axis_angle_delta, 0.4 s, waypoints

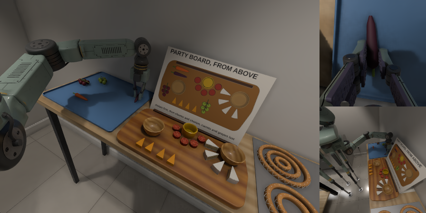R 721 -212 23, 0 0 -100, 12 99 0, 16. Base. Camera 83 -346 435, 81 1 -58, 13 -98 16

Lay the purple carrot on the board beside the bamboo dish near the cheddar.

position: -0.1 -0.1 0.6; gripper: 1.1
base: 0.0 0.0 0.0
